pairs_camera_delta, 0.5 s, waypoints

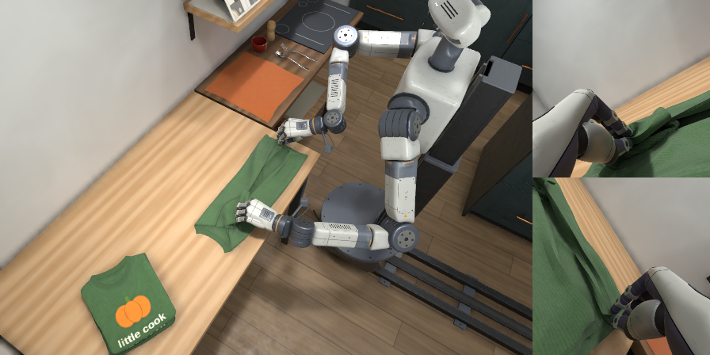R 60 -136 1407, -47 33 82, -88 -16 -44, 0, tips 15 39 125, 21 53 126, 2 47 125, -13 47 122, -28 49 109. L -77 106 1215, -64 9 77, 64 62 46, 0, tips 14 -38 125, 20 -52 126, 5 -50 125, -13 -47 122, -28 -49 109. Base. Camera 1917, 7 -56 -83

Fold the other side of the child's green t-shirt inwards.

R: position x=+2 y=+2 z=-1 rotation rx=+0.0 ry=+0.1 rz=-0.8 thumb thumb_x=+3 thumb_y=+29 thumb_z=-13 index index_x=-1 index_y=-16 index_z=-7 middle middle_x=+2 middle_y=-6 middle_z=-4 ring ring_x=+0 ring_y=+2 ring_z=+0 little little_x=+0 little_y=+2 little_z=+1 | L: position x=+3 y=+2 z=-1 rotation rx=-0.1 ry=+0.0 rz=+0.0 thumb thumb_x=+5 thumb_y=-28 thumb_z=-13 index index_x=+0 index_y=+16 index_z=-7 middle middle_x=-1 middle_y=+7 middle_z=-4 ring ring_x=+0 ring_y=-2 ring_z=+0 little little_x=+0 little_y=-2 little_z=+0 | base forward=+0 left=+0 turn_left=+0.0
